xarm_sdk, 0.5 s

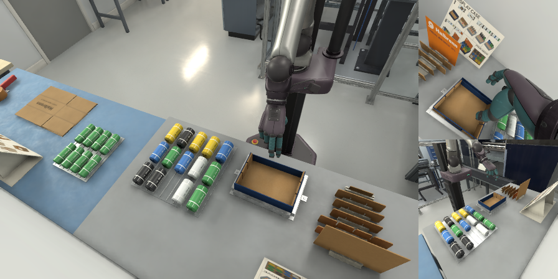R 542 37 274, -1 9 -100, 100 5 -1, 77, tips 15 0 124, 24 90 126, 6 94 125, -10 40 66, -22 39 59. Base. Camera 1073 85 955, -55 -31 -78, -37 92 -11
arm.set_servo_cartesian([542.0, 36.9, 273.5, -179.6, -5.5, 92.6])
arm.set_gripper_position(685)
arm.move_thumb(15.3, 0.0, 124.3)
arm.move_index(23.8, 90.4, 125.5)
arm.move_middle(6.0, 94.4, 125.3)
arm.move_ring(-10.2, 39.9, 66.0)
arm.move_little(-21.7, 38.6, 59.5)
base.move(0.0, 0.0, 0.0)

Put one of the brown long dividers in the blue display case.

arm.set_servo_cartesian([575.3, 106.9, 219.0, -187.8, -22.6, 102.4])
arm.set_gripper_position(322)
arm.move_thumb(15.2, 21.6, 124.5)
arm.move_index(23.8, 68.4, 125.6)
arm.move_middle(6.0, 71.1, 125.4)
arm.move_ring(-10.7, 40.1, 66.7)
arm.move_little(-21.4, 38.6, 59.3)
base.move(-0.1, 0.1, 0.0)
